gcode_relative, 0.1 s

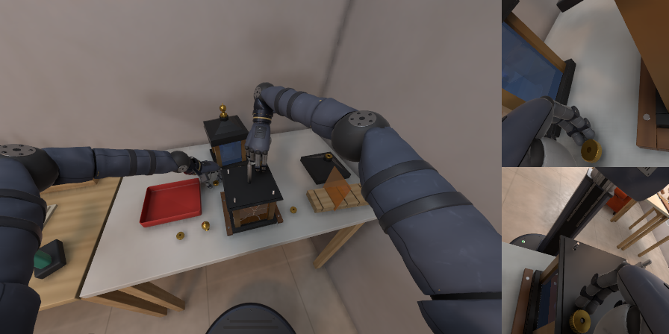R 560 -37 180, 1 0 -100, -98 20 -1, 31, tips 15 23 125, 24 70 126, 6 69 125, -10 41 63, -22 40 56. L 613 160 15, 1 -1 -100, -78 63 -2, 33, tips 15 -23 124, 24 -71 126, 6 -71 126, -10 -40 66, -21 -39 60. Base. Head 0 45. Camera 131 2 589, 71 0 -70, 0 -100 0

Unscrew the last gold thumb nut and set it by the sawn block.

T1 G91 G1 X0.0 Y0.0 Z0.0 A0.1 B0.0 C-11.2 S30.7
T2 G91 G1 X0.0 Y0.0 Z0.0 A0.0 B0.0 C0.0 S35.9
T2 M100 (thumb) -0.8 1.2 -0.2
